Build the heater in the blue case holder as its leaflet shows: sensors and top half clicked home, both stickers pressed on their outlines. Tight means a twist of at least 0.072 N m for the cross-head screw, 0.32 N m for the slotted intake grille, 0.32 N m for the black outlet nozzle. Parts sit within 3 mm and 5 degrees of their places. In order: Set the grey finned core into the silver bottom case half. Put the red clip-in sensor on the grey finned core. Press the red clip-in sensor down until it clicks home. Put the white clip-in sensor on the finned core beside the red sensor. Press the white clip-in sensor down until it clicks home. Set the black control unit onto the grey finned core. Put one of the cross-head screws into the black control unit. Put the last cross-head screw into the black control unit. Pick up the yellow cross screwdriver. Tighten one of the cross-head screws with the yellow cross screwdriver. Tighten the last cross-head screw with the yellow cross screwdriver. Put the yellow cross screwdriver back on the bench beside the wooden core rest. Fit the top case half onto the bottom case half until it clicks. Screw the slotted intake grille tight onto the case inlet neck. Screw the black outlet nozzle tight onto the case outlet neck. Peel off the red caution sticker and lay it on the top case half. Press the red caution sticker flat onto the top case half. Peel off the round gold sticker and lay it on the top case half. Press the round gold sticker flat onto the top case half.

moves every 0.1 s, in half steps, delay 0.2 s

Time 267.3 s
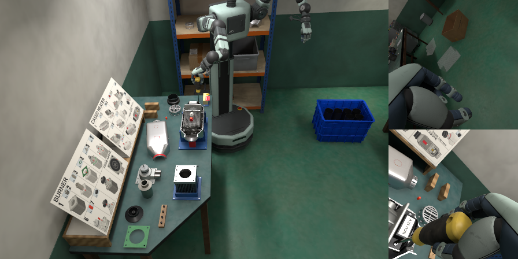C543 R488741604502600505408500539022t512520604i520558605m505552604r492536547e522683660 L665729689501600500494500600005t513474604i513448606m505464563r491466556e634638761

hold
R500496503
R500486503500494500500
R497486502500464500500e492442519
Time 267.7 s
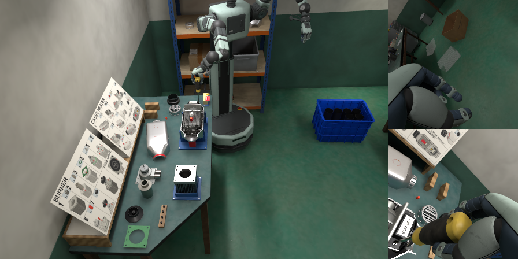C543 R488741604502600505408500539022t512520604i520558605m505552604r492536547e523683660 L665729689501600500494500600005t513474604i513448606m505464563r491466556e634638761

R495490504502430499500e470400534
R499492506500408500500
R502494503500394500500t502521494
R503498500500386500500
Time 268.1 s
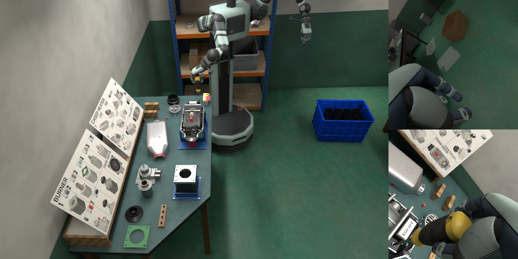C543 R488739604501600507400501504022t512520604i520558606m505552604r492536547e516665667 L665730689501600500494500600005t513474604i513448606m505464563r491466556e634638761

R502500499500384500500
R500500500502384499500
R497500500502386499500
R494500502502386499500
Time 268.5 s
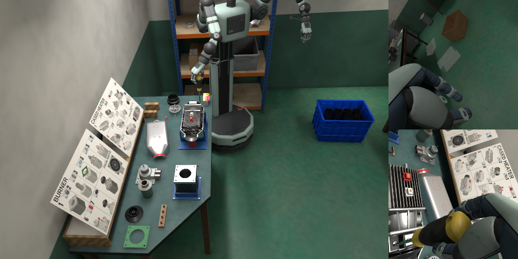C543 R489739604496600506431502428022t512520604i520558606m505552604r492536547e501649679 L665729689500600500494500600005t513474604i513448606m505464563r491466556e634638761

R494500502502384499500
R493500501502384499500
R493500498503384498500
R493500498503384498500
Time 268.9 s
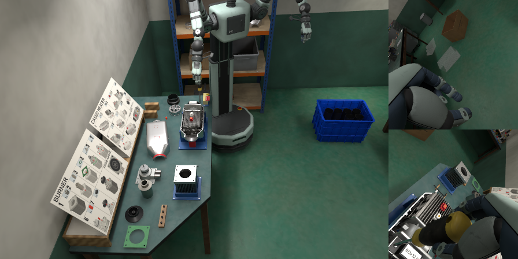C543 R489739604494600503510504401022t512520604i520558606m505552604r492536547e480649685 L664729689501600500494500600005t513474604i513448606m505464563r491466556e634638761

R494500499503382498500
R496500501503382498500
R497500500503384498500
R494502502503406498500
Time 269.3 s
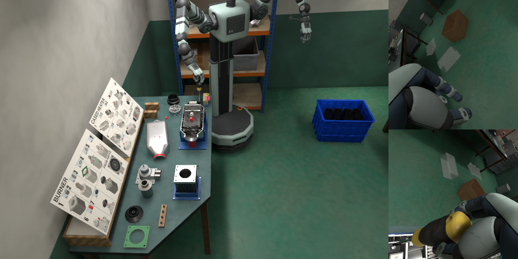C543 R489739603495600500583504444022t512520604i520558606m505552604r492536547e470661678 L664729689501600500494500600005t513474604i513448606m505464563r491466556e634638761

R491502505502452499500
hold
hold
hold
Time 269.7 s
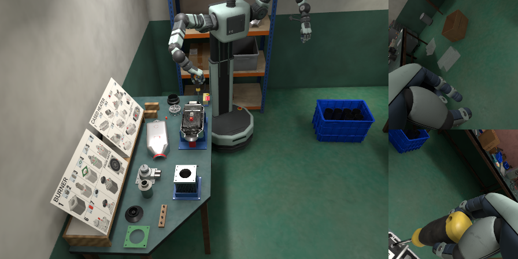C543 R488740602498600499600502496022t512520604i520558606m505552604r492536547e468673671 L664729689501600500494500600005t513474604i513448606m505464563r491466556e634638761

hold
R503500500
R503502500
hold
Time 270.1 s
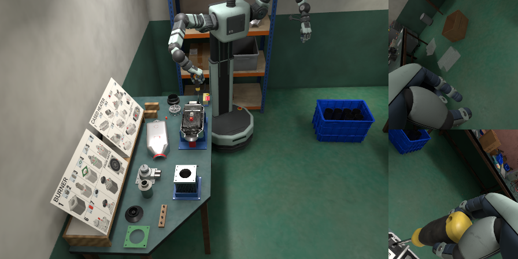C543 R488739603498600499600502495022t512520604i520558606m505552605r492536547e468674671 L664729689501600500494500600005t513474604i513448606m505464563r491466556e634638761

R501498504
R501500504
R501506504
R502510503
